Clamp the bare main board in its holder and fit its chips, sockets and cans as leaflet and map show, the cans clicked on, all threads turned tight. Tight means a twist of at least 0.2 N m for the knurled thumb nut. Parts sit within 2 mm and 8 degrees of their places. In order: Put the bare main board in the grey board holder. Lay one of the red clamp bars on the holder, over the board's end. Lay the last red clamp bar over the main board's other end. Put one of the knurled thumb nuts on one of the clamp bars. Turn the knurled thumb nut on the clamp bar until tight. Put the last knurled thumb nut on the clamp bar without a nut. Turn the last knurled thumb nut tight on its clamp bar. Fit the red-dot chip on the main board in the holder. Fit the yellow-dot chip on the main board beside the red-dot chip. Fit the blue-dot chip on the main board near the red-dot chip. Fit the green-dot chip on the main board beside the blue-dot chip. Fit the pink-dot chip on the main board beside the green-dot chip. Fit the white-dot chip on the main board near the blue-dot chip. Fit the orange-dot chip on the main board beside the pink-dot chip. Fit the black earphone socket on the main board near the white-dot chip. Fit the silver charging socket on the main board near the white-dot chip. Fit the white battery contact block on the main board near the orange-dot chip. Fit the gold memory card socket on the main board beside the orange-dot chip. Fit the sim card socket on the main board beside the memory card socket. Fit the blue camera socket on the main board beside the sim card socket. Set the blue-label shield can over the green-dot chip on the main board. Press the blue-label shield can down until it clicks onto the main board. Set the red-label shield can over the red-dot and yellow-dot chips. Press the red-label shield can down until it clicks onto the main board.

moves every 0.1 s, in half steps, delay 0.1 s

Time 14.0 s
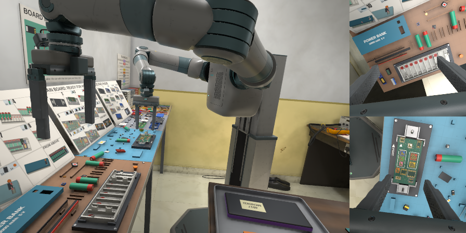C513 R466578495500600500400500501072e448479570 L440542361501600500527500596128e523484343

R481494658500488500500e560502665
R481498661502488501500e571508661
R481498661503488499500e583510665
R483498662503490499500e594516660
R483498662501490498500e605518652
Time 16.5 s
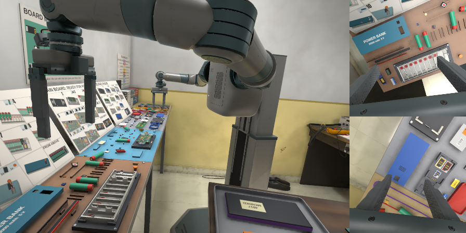C513 R470577648500600498407500464072e554513657 L440541361501600500527500596128e523484343

R523500659503488499500e504498500
R523506655502488501500e497494501
R520516633502490501500e490492502
R516526607504492502500e486496502
R510532570
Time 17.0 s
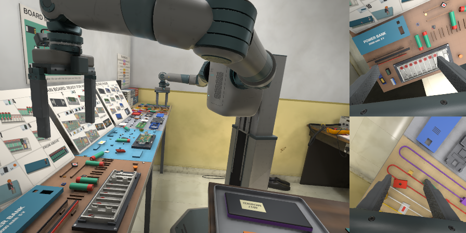C513 R474578675500600498410500457072e557513657 L440541361501600500527500596128e523484343

R503534539
R499528520
R501522507
R501514503
R502510501
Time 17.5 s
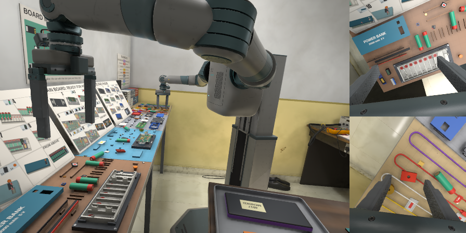C513 R475585684500600499411500455072e555513657 L440541361501600500527500596128e523484343

hold
hold
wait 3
R502496496
R503496495
R503496495
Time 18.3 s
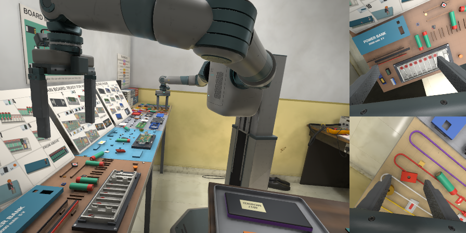C513 R475586685500600500410500455072e555513657 L440541361501600500527500596128e523484343

hold
hold
hold
R502498496500500500476
R502502496500502500500
R503508495
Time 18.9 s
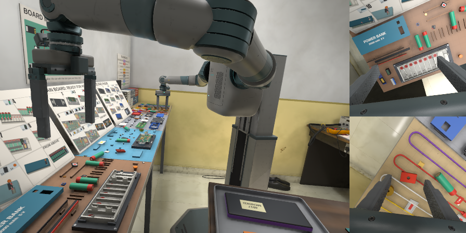C513 R475586684500600500410500456064e555513657 L440541361501600500527500596128e523484343

R503512495
R503512495500504500500
R503512495
R503512495500506500500
R502514496
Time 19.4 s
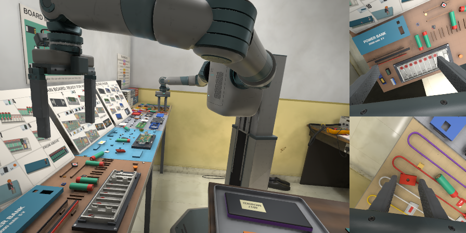C513 R475589683500600500410500457048e555513657 L440541361501600500527500596128e523484343

R504512497500504500500
R503510499
R503506499
R503504499
Re498508499
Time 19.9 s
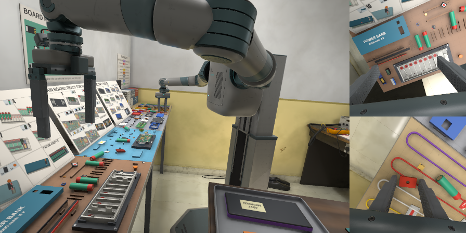C513 R475591683500600500409500459048e555513657 L440541361501600500527500596128e523484343

hold
hold
hold
hold
R501498498500500500460
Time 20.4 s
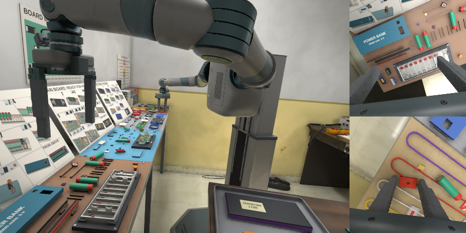C513 R475592683500600500409500459048e555514657 L440541361501600500527500596128e523484343

R501498498500500500460
R501496498500500500460
R501496498500500500490
R503496499502500501490
R503496499502500501490
hold
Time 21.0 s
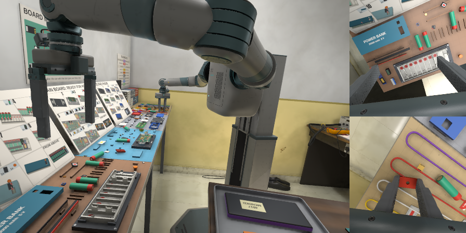C513 R475592683501600500409500459037e555514657 L440541361501600500527500596128e523484343

R503490499
R503480499
R504466497
R504454497
R504448497
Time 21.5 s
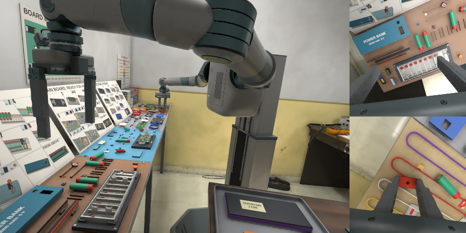C513 R475590683500600500409500459037e556514657 L440541361501600500527500596128e523484343

R503450499
R503464499
R501478498
hold
hold
